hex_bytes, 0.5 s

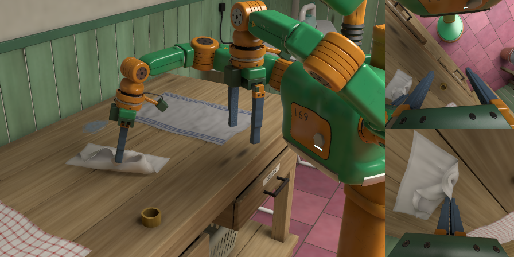R -185 544 1031, -22 97 -8, 11 -5 -99, 2. L 104 388 858, 0 100 0, 40 0 -91, 80. Camera 1451, 0 41 91, 100 0 0

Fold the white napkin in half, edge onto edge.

8FA72960880B75BC66FFF800800800800800800000
